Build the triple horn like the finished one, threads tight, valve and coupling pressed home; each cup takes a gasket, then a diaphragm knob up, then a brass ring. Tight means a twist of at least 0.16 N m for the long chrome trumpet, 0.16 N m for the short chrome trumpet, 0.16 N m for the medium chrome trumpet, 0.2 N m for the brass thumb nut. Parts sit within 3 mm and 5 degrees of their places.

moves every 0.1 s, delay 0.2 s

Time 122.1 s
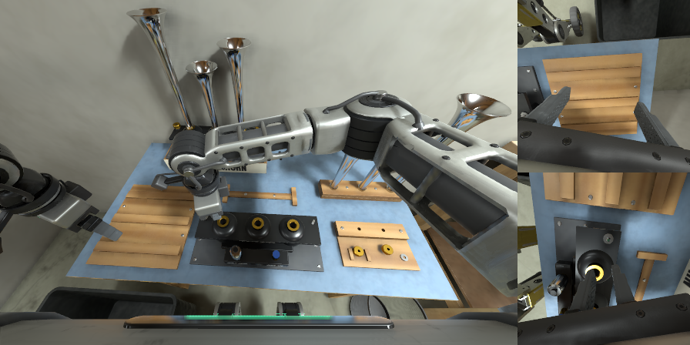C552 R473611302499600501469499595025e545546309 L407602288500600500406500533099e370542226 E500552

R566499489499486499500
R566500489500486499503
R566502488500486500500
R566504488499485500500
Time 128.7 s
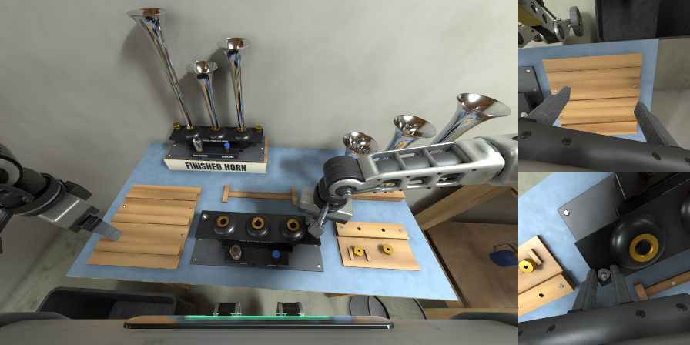C552 R537623301500600500405500530026e604544291 L407602288500600500406500533099e370542226 E500552

R500499500
R500491500
R502481499500500500504
R511476494500497500500
R523479487500494500507
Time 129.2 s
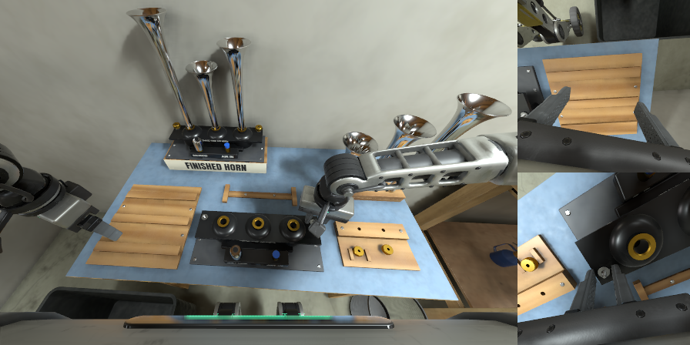C552 R537621301500600500405500530025e604543291 L407602288500600500406500533099e370542226 E500552

R536491479500492500500
R545503475500490500500
R547510473500489500500
R543511474500489499500
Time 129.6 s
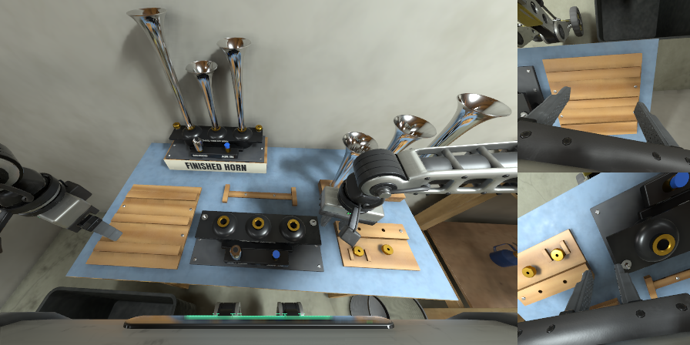C552 R548614294500600500402500521034e613539281 L407602288500600500406500533099e370542226 E500552

R534509480499491499500
R524506487499494500503
R512503493500497500500
hold
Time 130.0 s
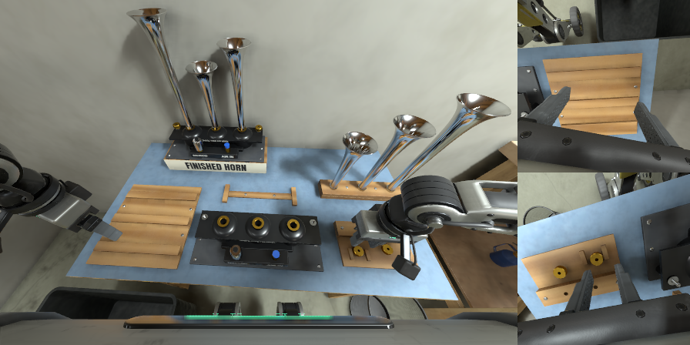C551 R565618285500600500400500507034e625538259 L407602288500600500406500533099e370542227 E500552

hold
hold
hold
hold
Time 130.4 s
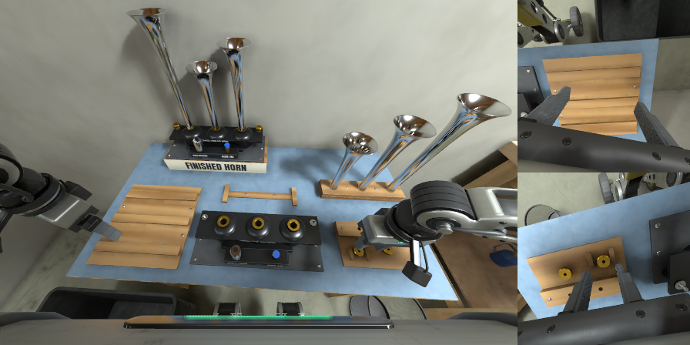C552 R566619284500600500400500505037e627537254 L407602288500600500406500533099e370542226 E500552

R501508501
R501516501
R500523500
R500526500e495505515
R500523500
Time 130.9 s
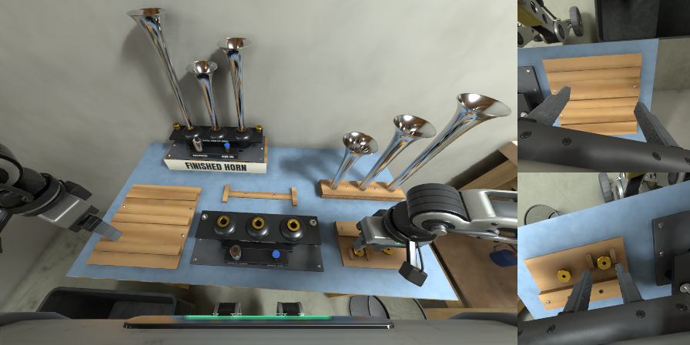C552 R567622284500600500400500505037e626538255 L407602288500600500406500533099e370542226 E500552

R500516501
R500508500
hold
R500500500
